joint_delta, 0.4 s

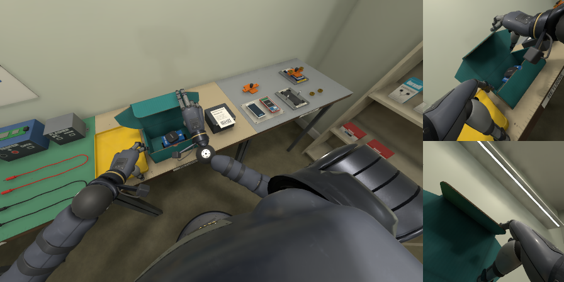R joints 2 17 -32 113 -95 -41 96, 556 -136 170, 97 -9 -21, 21 -2 98, 96, tips 15 -12 123, 24 106 124, 6 106 125, -10 40 66, -21 39 60. L joints 21 45 -50 136 9 -62 44, 440 88 76, 32 -16 -94, -83 43 -35, 96, tips 15 12 123, 23 -101 125, 6 -106 125, -10 -40 66, -21 -40 59. Torso joints 669. Base. Camera 112 -34 568, 49 -26 -83, -47 -88 0

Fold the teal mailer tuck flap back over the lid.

R520475530554608537366500t500500500i500503498m499500500r500500500l500500501 L512527542522549501546500t500500500i500506502m500500500r500500500l500500500 B500500500
